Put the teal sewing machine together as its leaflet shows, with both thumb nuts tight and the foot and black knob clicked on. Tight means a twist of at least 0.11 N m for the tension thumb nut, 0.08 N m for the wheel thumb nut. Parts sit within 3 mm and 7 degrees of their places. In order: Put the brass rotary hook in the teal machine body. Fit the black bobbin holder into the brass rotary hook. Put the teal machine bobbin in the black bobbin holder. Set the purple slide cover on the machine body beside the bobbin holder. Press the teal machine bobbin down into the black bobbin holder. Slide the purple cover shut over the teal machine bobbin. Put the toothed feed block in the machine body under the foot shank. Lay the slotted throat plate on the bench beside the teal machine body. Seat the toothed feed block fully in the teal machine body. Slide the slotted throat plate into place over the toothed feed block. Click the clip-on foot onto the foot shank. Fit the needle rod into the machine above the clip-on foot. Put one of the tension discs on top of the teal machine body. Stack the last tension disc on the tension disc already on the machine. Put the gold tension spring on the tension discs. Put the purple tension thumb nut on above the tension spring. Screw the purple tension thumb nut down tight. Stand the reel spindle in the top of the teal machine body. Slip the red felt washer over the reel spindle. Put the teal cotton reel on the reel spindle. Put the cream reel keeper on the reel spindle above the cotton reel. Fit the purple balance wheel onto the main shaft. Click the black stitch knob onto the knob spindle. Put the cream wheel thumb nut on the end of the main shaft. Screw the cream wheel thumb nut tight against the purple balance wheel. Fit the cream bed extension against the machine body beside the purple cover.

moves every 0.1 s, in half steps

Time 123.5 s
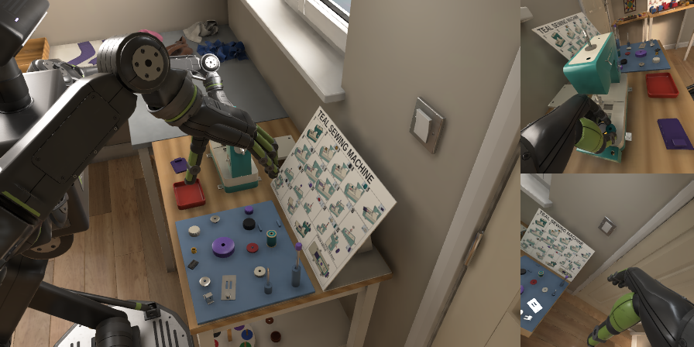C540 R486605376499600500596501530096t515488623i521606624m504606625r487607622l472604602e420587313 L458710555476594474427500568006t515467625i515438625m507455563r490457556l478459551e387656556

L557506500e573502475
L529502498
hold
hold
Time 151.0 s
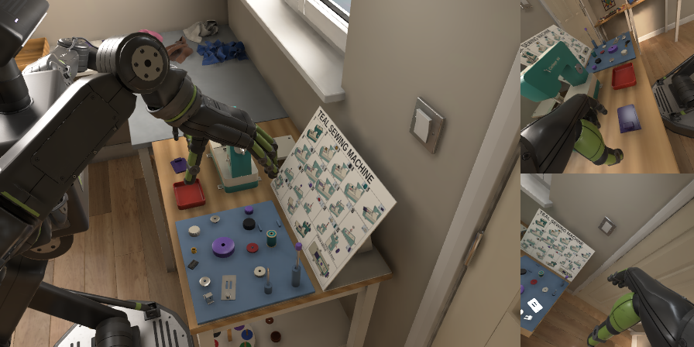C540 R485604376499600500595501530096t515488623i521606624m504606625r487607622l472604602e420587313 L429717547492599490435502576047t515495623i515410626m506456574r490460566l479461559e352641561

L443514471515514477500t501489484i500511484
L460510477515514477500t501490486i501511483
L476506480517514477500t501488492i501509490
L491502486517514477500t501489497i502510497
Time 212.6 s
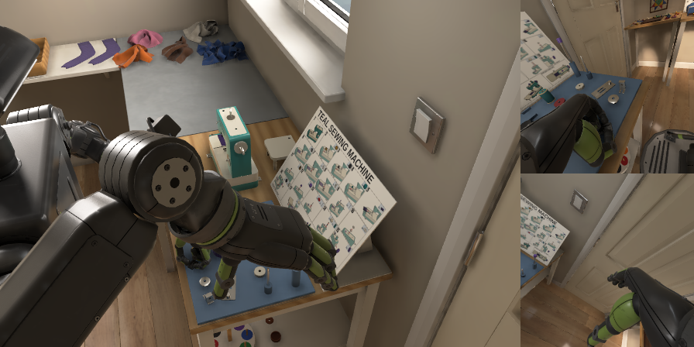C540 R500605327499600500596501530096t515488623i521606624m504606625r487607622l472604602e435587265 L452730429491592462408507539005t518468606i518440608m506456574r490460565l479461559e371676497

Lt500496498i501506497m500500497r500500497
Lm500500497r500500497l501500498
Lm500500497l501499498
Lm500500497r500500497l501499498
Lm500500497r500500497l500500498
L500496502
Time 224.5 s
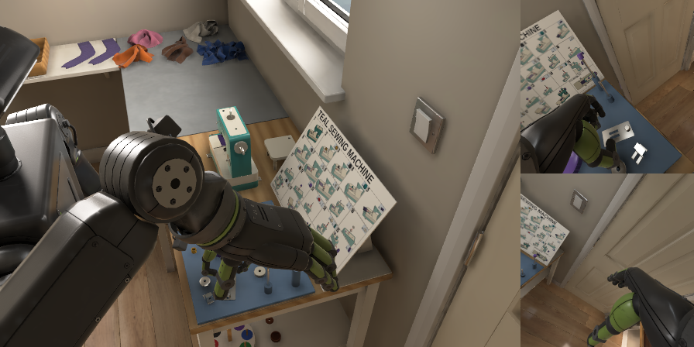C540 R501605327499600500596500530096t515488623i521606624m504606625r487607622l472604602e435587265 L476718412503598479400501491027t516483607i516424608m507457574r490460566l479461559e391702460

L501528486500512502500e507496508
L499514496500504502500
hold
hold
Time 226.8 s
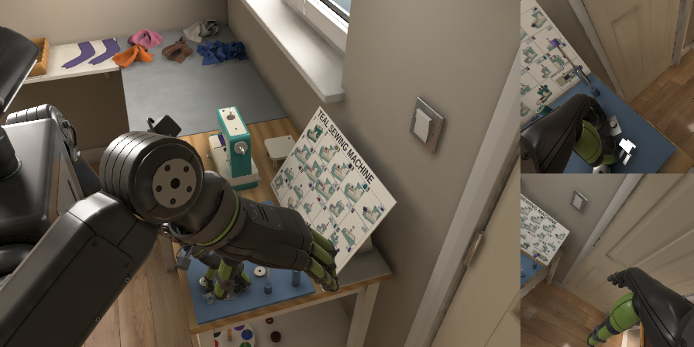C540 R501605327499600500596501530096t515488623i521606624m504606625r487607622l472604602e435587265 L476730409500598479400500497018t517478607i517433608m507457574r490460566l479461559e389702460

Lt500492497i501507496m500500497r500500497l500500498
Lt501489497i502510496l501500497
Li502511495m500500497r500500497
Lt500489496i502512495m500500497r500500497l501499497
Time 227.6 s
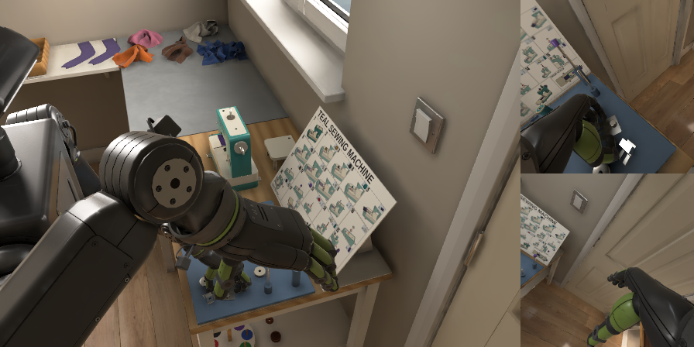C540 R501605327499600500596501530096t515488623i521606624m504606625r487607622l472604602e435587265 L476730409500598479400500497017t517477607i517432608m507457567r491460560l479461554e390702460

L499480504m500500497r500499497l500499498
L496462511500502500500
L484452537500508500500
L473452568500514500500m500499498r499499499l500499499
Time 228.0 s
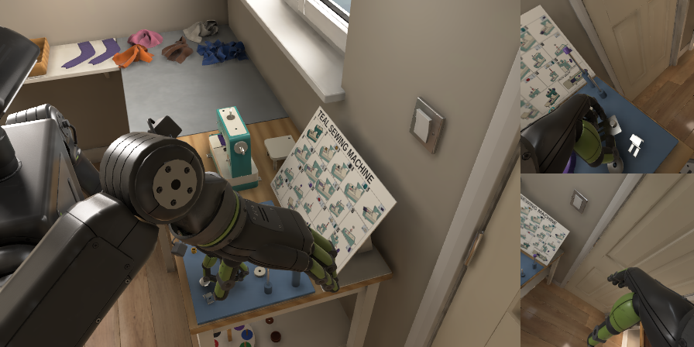C540 R501605327499600500596501530096t515488623i521606624m504606625r487607622l472604602e435587265 L475723413500598479400500499017t517477607i517432608m507457565r491459557l479460552e390701464

L467464587500516500500
L461476596498516500500
L460484598498516500500m500499499r500498499
L460488598500516502500
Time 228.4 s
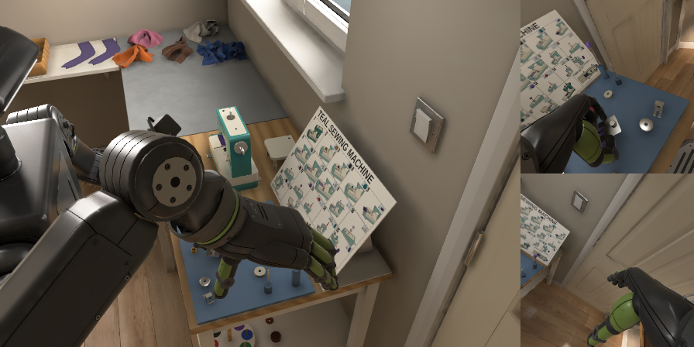C540 R500605327499600500595501530096t515488623i521606624m504606625r487607622l472604602e435587265 L466718435497598479401500513018t517477607i517432608m507455563r490458556l478459551e380690483

L460490598500516502500
L460494598500514500500
L460496598500512500500
L460496598500514500500
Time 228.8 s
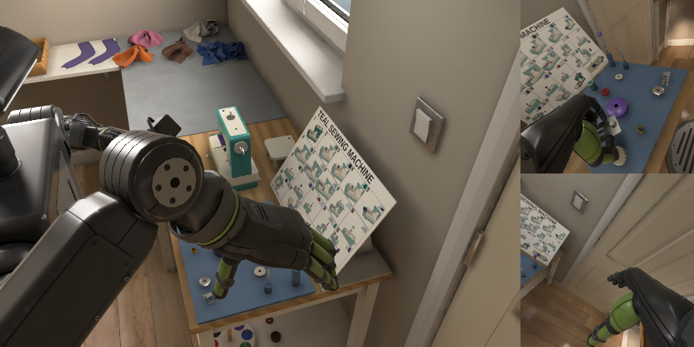C540 R500604327499600500596501530096t515488623i521606624m504606625r487607622l472604602e435587265 L457717457495598480403500523018t517477607i517432608m507455562r490457556l478459551e367672499

L460496598500514500500
L460498598498512502500
L461498596498512502500
L461498596500514500500
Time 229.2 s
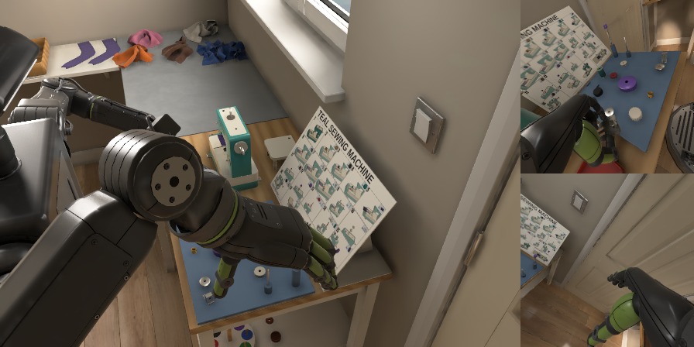C540 R500604327499600500596500530096t515488623i521606624m504606625r487607622l472604602e435587265 L450717475493598480405500531018t517477607i517432608m507455562r490457556l478459551e360649508

L463500596500514500500e485438511
L463502596500514500500e486480499
L461502596500514502500e481508492
L461504596500514502500e491514494
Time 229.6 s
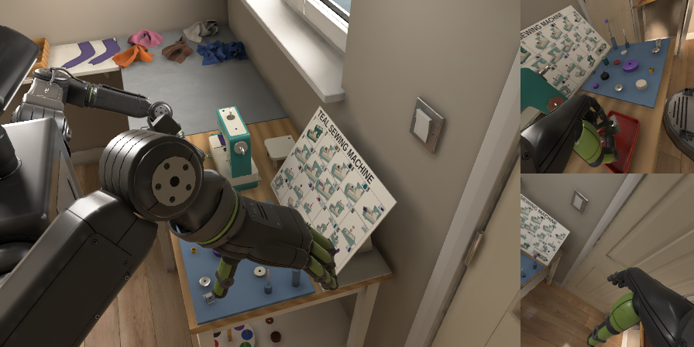C540 R500604327499600500596501530096t515488623i521606624m504606625r487607622l472604602e435587265 L440717500491598481409500542018t517477607i517432608m507455562r490457556l478459551e357642509

L463506596500514500500
L465506597502516500500
L464512599502516502500
L466516599502516502500
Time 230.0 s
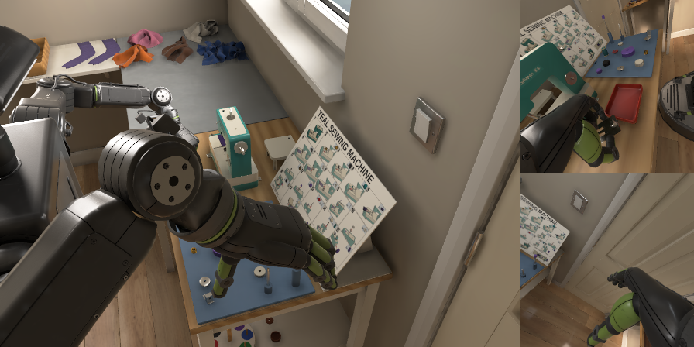C540 R500604327499600500596500530096t515488623i521606624m504606625r487607622l472604602e435587265 L433720522489598482414500551018t517477607i517432608m507455562r490457556l478459551e359648508

L470526594500516500500
L478536585500516500500
L490542557502514502500e579556493
L502538529
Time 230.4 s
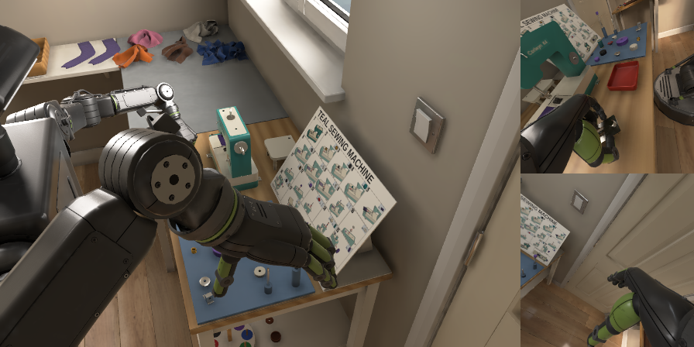C540 R500604328500600500596500530096t515488623i521606624m504606625r487607622l472604602e435587265 L429728537488598483420500560018t517477607i517432608m507455562r490457556l478459551e373660507

L504524509502504502500
hold
hold
hold
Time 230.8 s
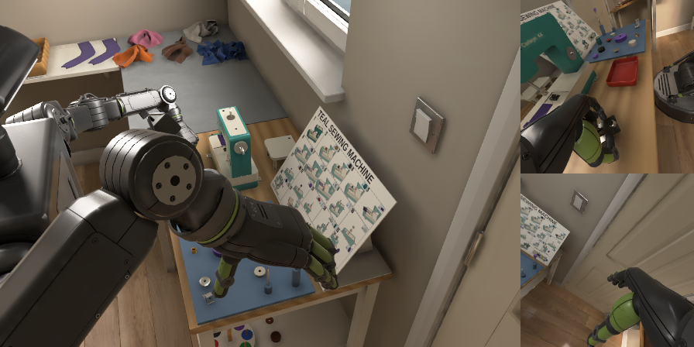C540 R500604328499600500596501530096t515488623i521606624m504606625r487607622l472604602e435587265 L429730538487598483421500561018t517477607i517432608m507455562r490457556l478459551e378662507

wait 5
L500496498
hold
hold
hold
L498498498502500498500
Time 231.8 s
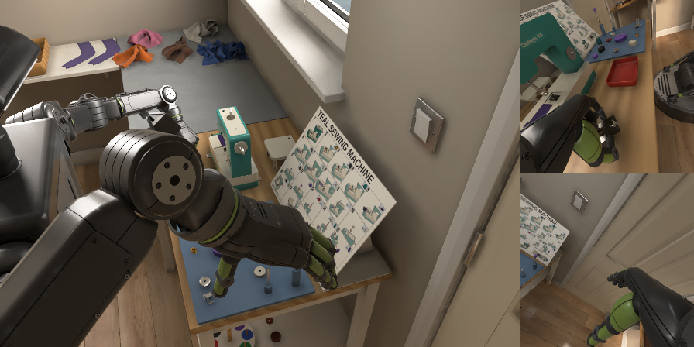C540 R500604328499600500596501530096t515488623i521606624m504606625r487607622l472604602e435587265 L429730538487598484421499561018t517477607i517432608m507455562r490457556l478459551e377662507

L498502498507500495500
L499502496511500494500
L499502496512498492500
L499502496512498490500
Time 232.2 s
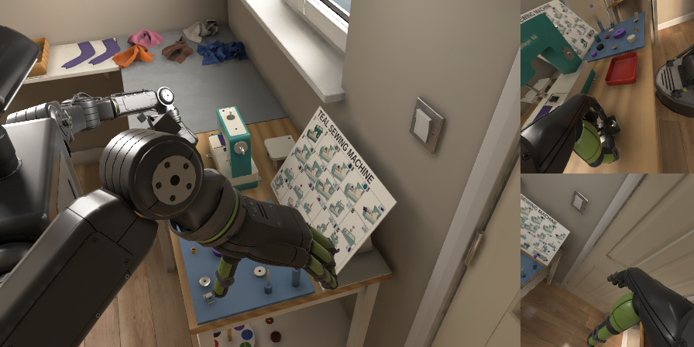C540 R500604328499600500596501530096t515488623i521606624m504606625r487607622l472604602e435587265 L429731538491599490420498560018t517477607i517432608m507455562r490457556l478459551e371661506

L497504495512500492500
L499502496510500494500
L500504498
L500506500
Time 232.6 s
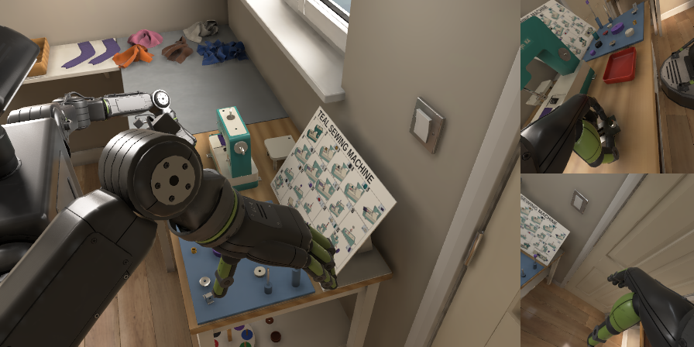C540 R500604328499600500596501530096t515488623i521606624m504606625r487607622l472604602e435587265 L429732538495600497420498560018t517477607i517432608m507455562r490457556l478459551e366660506

L500506500
L500504498
hold
L500498498
hold
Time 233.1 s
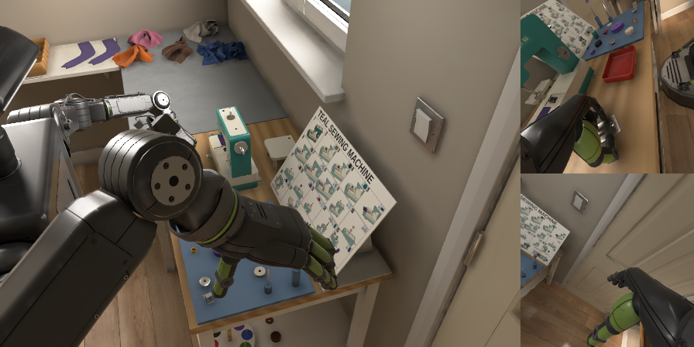C540 R500604327499600500596500530096t515488623i521606624m504606625r487607622l472604602e435587265 L429733538495600497420498560018t517477607i517432608m507455562r490457556l478459551e367661505

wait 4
Lt500491497i502509497
Lt500497499i501503499
Lt500501500i500499500
Lt500504501i499497500
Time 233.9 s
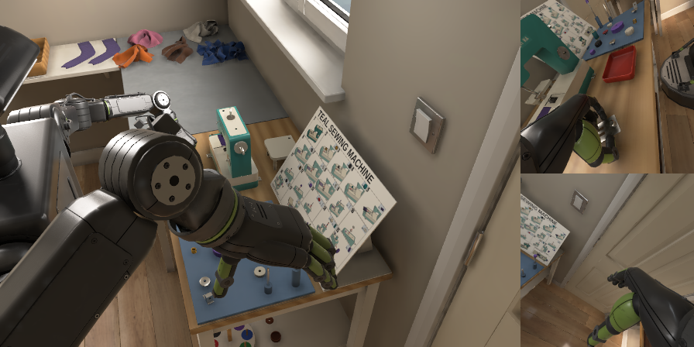C540 R500604328499600500596500530096t515488623i521606624m504606625r487607622l472604602e435587265 L429733538495600497420498560018t517477607i518432608m507455562r490457556l478459551e367661505

Lt499506501i499494500
Lt499506500i499492500m500501505r500502504l500500503
Lm500502507l500501503
Lt499501499i499495500m500502508r500502507l501502506
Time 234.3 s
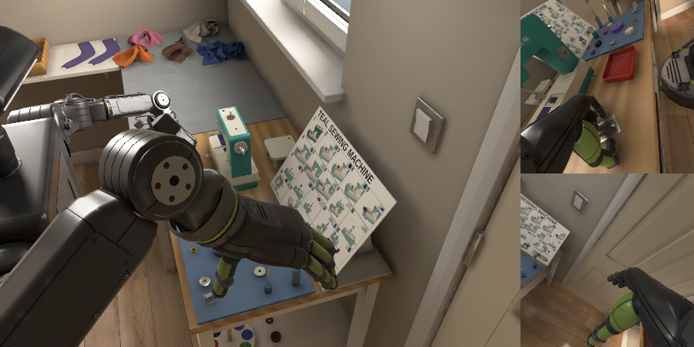C540 R500604328499600500596501530096t515488623i521606624m504606625r487607622l472604602e435587265 L429733538495600497420498560027t516483607i516425608m507456566r490459559l478459553e367661505

L500494498t500500499i499497499m500500506r500500504l500502504
L498478498m500500505r500500504l500500503
L498456500500498500500t501494500i500504500r500501504l500500503
L495428503498494500500t501495500r500501503
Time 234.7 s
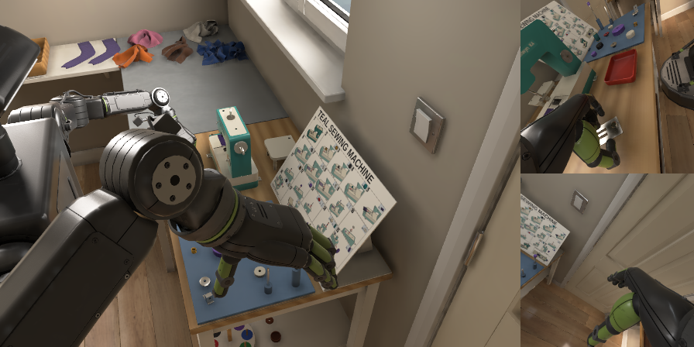C540 R500604328499600500596501530096t515488623i521606624m504606625r487607622l472604602e435587265 L429728538495600497420498559027t516482607i516422607m507457573r490459564l478460558e365658506

L495408505498488500500
L499396506497484497500t500498500i500505500
L503394505495480497500i501505500
L507396506493476496500i501505500
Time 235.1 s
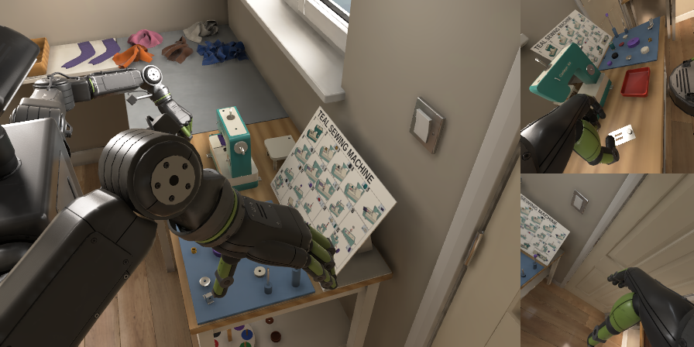C540 R500604328499600500596501530096t515488623i521606624m504606625r487607622l472604602e435587265 L429707539498600494413501550019t517477607i517429608m507457574r490460566l479461559e357646508

L511402504493470494500t500504500i501505500
L513416505493466494500i501505500
L514430503491466494500i500505500
L516444501491466494500i500505500
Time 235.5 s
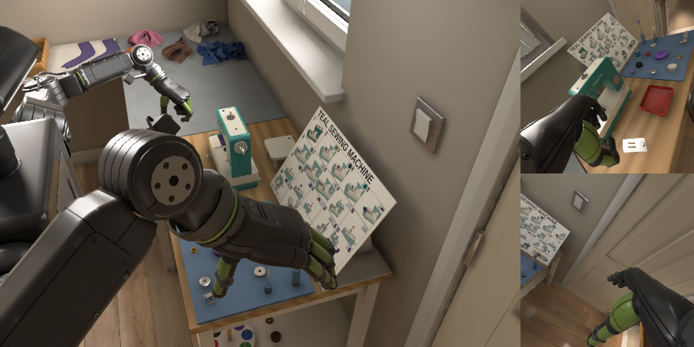C540 R500604328499600500596501530096t515488623i521606624m504606625r487607622l472604602e435587265 L432689540504599489404507527020t517481607i518435608m507457574r490460566l479461559e353647506

L516458499493466494500i500505500e485504493
L515470499493466494500i501505500
L515478497491466494500i501505500
L515484497491464494500i501505500
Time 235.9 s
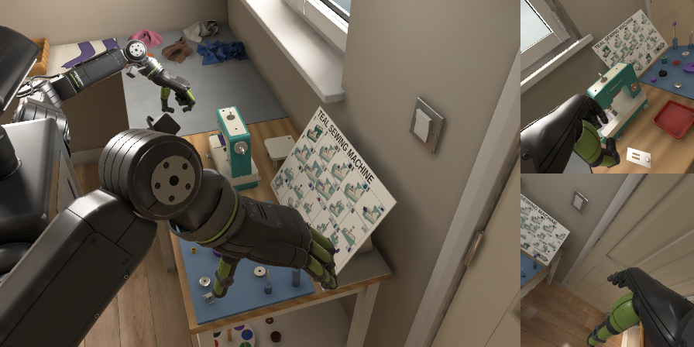C540 R500604328499600500596501530096t515488623i521606624m504606625r487607622l472604602e435587265 L435682540512598484401512501017t517481607i518441608m507457574r490460566l479461559e349649504

L515490497493466494500i501505500
L513496495493466494500i500505500
L513500495493466494500i500505500
L513504495493466494500t500497499i500501499
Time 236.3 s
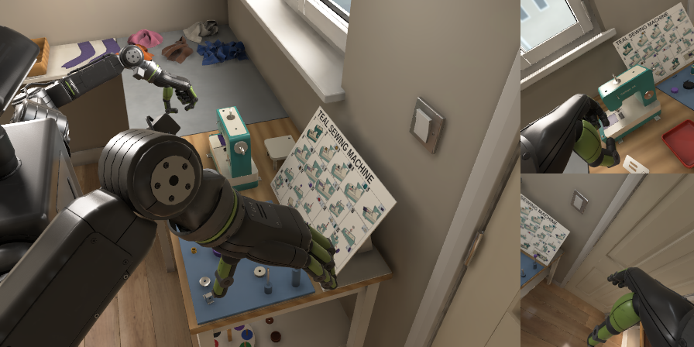C540 R500604328499600500596500530096t515488623i521606624m504606625r487607622l472604602e435587265 L438681540520596483405515474014t517481607i519447608m507457574r490460566l479461559e346652501

L513508495493464494500t500493498i501504497m500500498r500500498l500500499
L511512494491464494500t500495500i500502500m499500501r499500500l501500500e483506486
L511514494491466494500t501496501r500500501
L511518494493466494500t501496501r500500501l500500501
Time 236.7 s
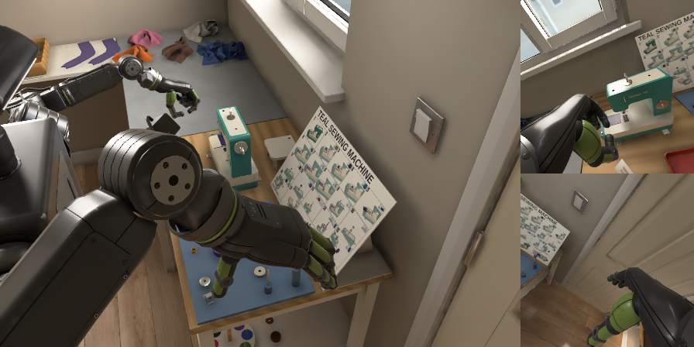C540 R500604327499600500596500530096t515488623i521606624m504606625r487607622l472604602e435587265 L441683539529594483415517449007t517475606i519449608m506457574r490460566l479461559e342654498

L511520494493464494500t501495500
L511522494491466494500t500495500m500499500
L511522494493466494500t500495500
L511524494493464494500t500495500
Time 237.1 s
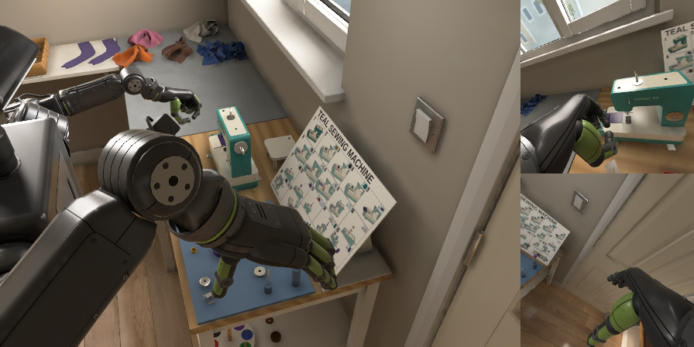C540 R500604327499600500596500530096t515488623i521606624m504606625r487607622l472604602e435587265 L444688538536592486430517431002t517470607i519449608m506457574r490460566l478461560e341657496

L513526495491464494500t500495500
L513528495491466494500t500495500
L511528494493466494500t500495500e512532490
L511530496493464496500t500495500
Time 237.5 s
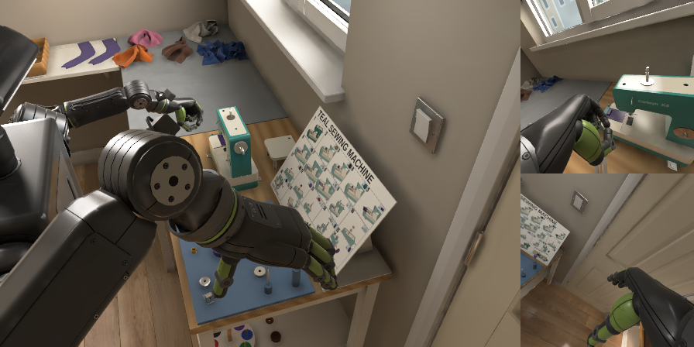C540 R500604327500600500596500530096t515488623i521606624m504606625r487607622l472604602e435587265 L447694537543590491451514414000t518464607i519449608m506457574r490460566l478461560e343664493

L511532496491464494500t500495500
L513532497493466494500t500495499
L515534495493466494500t501497498i501504498l501500499
L517532496493466494500t501493495i502508495m500500497r500500497l501500497
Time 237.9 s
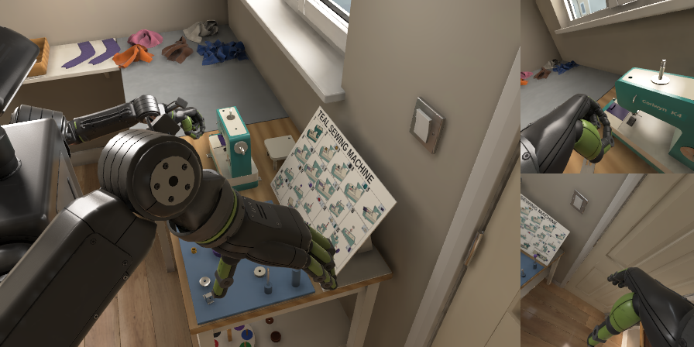C540 R500604327500600500596500530096t515488623i521606624m504606625r487607622l472604602e435587265 L450702536549587498479510403000t517460607i519448609m506456574r490460566l478461560e349674489

L517534498493464496500t502489493i503511493
L518534500493464496500i502510493m500500497r500500497
L520534500491466494500m500500497r500500497l501500497
L524532501493466494500m500500497r500500497e553536481
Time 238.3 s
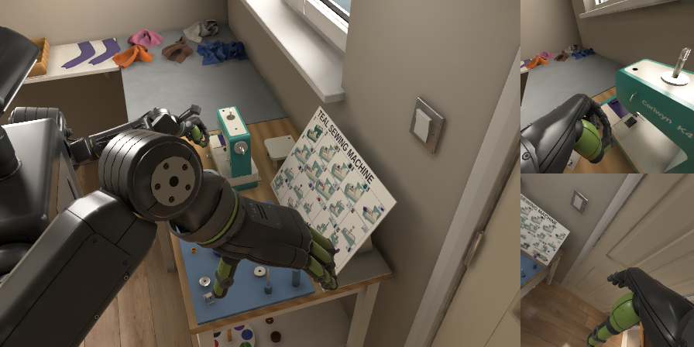C540 R500604327499600500596500530096t515488623i521606624m504606625r487607622l472604602e435587265 L454708536551586505502505400000t518460606i519450607m506456571r490460563l479461557e359685484

L530528502493468494500m500500497r500500497
L538522506495478497500m500500497r500500497l500500498
L537518508498488500500m500500497l500500498
L523510507m500500497r500499497l500500498
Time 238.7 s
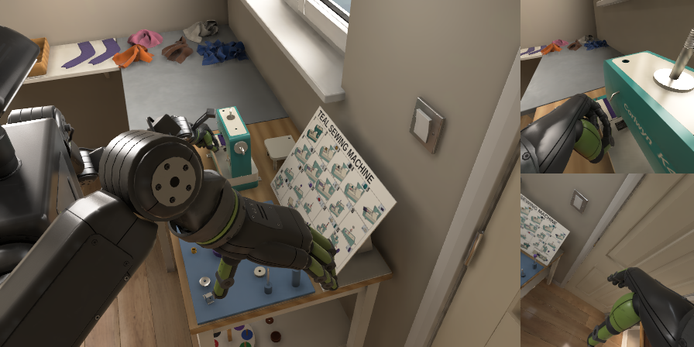C540 R500605327499600500596501530096t515488623i521606624m504606625r487607622l472604602e435587265 L462715538552585512523500403000t518460606i520450607m506456567r490460559l479461553e372690482

Lm500500497l500499498
hold
Lm500499498r499499499l500499499
Lr499499499l500499499
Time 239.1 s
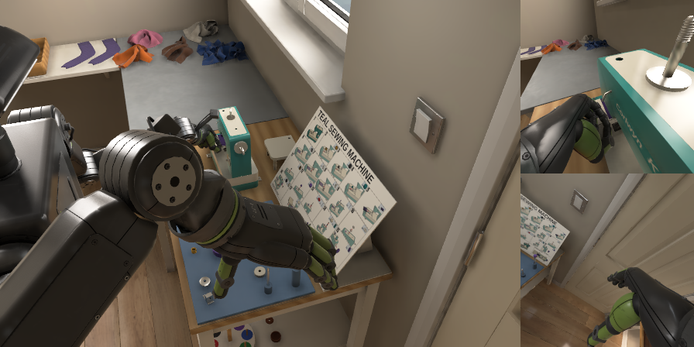C540 R500604327499600500596501530096t515488623i521606624m504606625r487607622l472604602e435587265 L463715538552585512523500403000t518460606i520450607m506456564r491459557l479460552e373690482

L500498500m500499499r499498499
Ll500499499
hold
Lr500499500
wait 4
L498500502
hold
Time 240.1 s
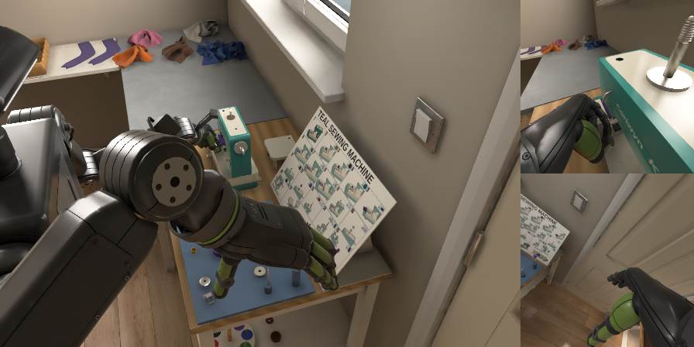C540 R500604327499600500596501530096t515488623i521606624m504606625r487607622l472604602e435587265 L463715538552585512523500403000t518460606i520450607m506455563r490457556l478458551e373690482

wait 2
L502500500
L505502503
L509502504
L509502504
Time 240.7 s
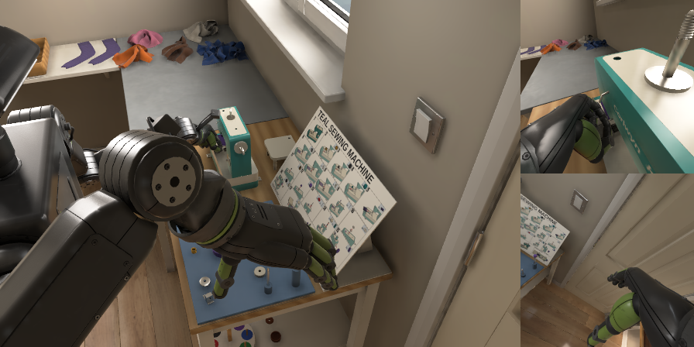C540 R500604327499600500596501530096t515488623i521606624m504606625r487607622l472604602e435587265 L464716539552585512523500403000t518460606i520450607m506455563r490457556l478458551e374690482

L509502504
L509502504
L509500504
L509500504
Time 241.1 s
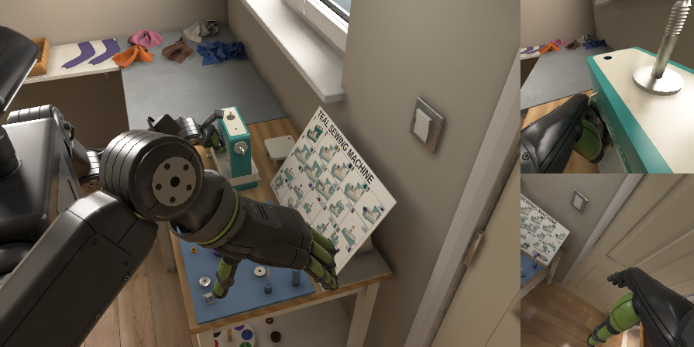C540 R500604327499600500596501530096t515488623i521606624m504606625r487607622l472604602e435587265 L466716540552585512523500403000t518460606i520450607m506455563r490457556l478458551e376691482

L507502504
L507502504
hold
L502502500
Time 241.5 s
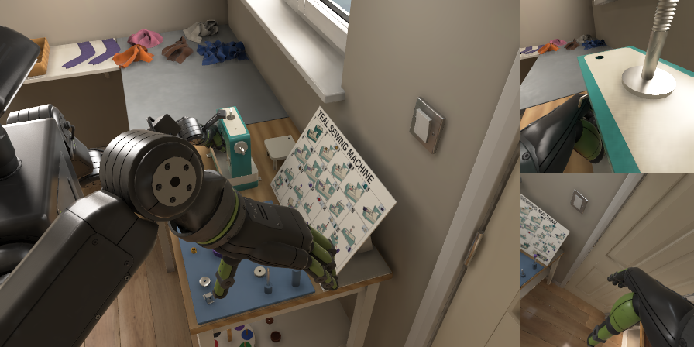C540 R501604327499600500596501530096t515488623i521606624m504606625r487607622l472604602e435587265 L468717541552585512523500403000t518460606i520450607m506455563r490457556l478458551e378691482

L500504500
hold
L498502500
L498504500
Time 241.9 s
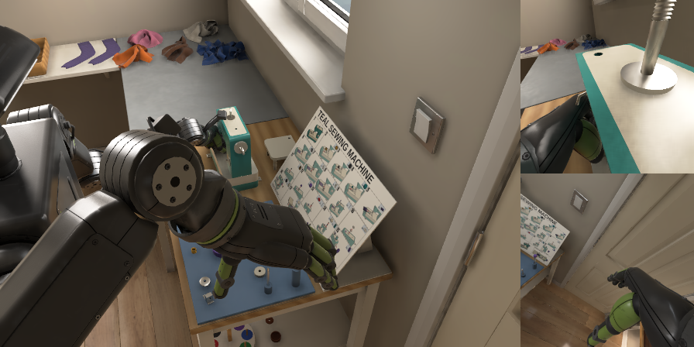C540 R500604327499600500596501530096t515488623i521606624m504606625r487607622l472604602e435587265 L468718541552584512523500403000t518460606i520450607m506455563r490457556l478458551e378691482

L498504500
L500498500
hold
hold
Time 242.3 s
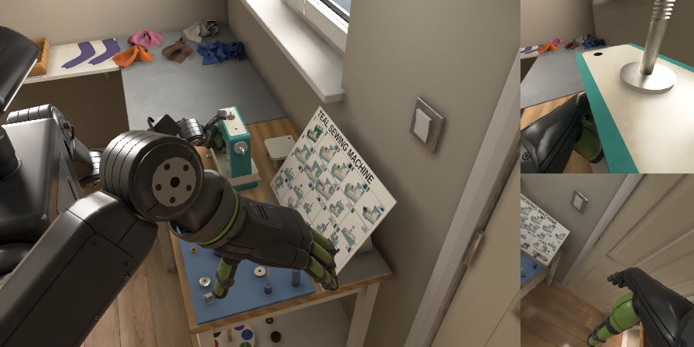C540 R501604327499600500596501530096t515488623i521606624m504606625r487607622l472604602e435587265 L468718541552585512523500403000t518460606i520450607m506455563r490457556l478458551e378691482

hold
L498500500
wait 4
L498500500
L496500499
L494500499
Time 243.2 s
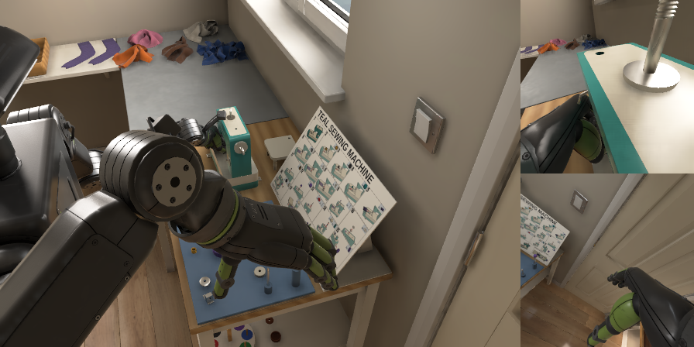C540 R500604327499600500596501530096t515488623i521606624m504606625r487607622l472604602e435587265 L468718540552585512523500403000t518460606i520450607m506455563r490457556l478458551e378691482

hold
L496500499
L496500499
L496500499
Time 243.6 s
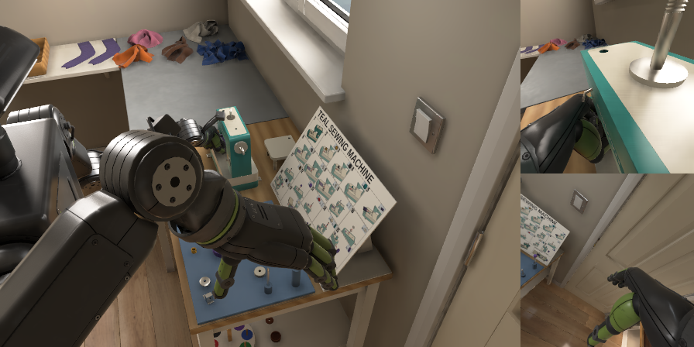C540 R500604327499600500596501530096t515488623i521606624m504606625r487607622l472604602e435587265 L467718540552585512523500403000t518460606i520450607m506455563r490457556l478458551e377691482

L498500500
hold
Lt501491495i501508495
Lt501494497i501505497
Lt500495497i500504497
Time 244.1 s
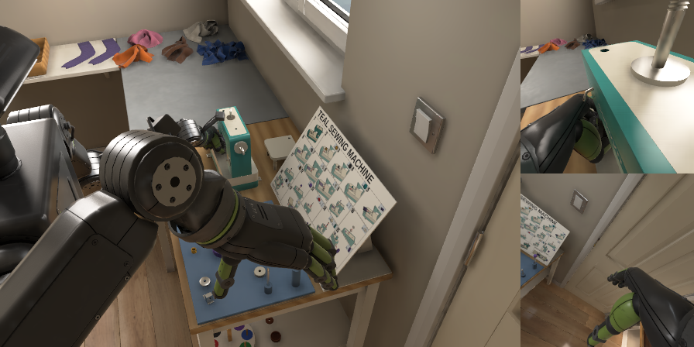C540 R500604327499600500596501530096t515488623i521606624m504606625r487607622l472604602e435587265 L467718540552585512523500403000t518459606i521450607m506455563r490457556l478458551e377691482

hold
L498496500t500497498i500502498m500500501l500500501
L498494500t500504500i499494500m500501505r500502503l501501503
L502492500503492497500t500510501i498487501m500501509r500501505l501502507
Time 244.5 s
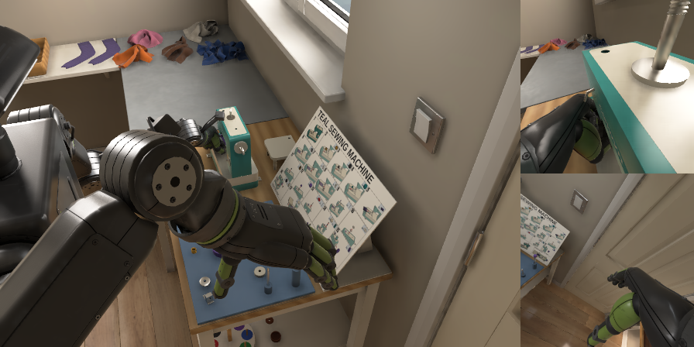C540 R500604327499600500596501530096t515488623i521606624m504606625r487607622l472604602e435587265 L466718540552585512523500403000t517460606i519449607m506455563r490457556l478458551e377691482

L506494499506482493500t500511499i498485500m500501506r500502508l501502505
L509496496508476491500t500510500l500501503
L507498497508474491500m500500502r500501505l500500502
L504498499506480493500i500499500m500500504r500500502l500500502
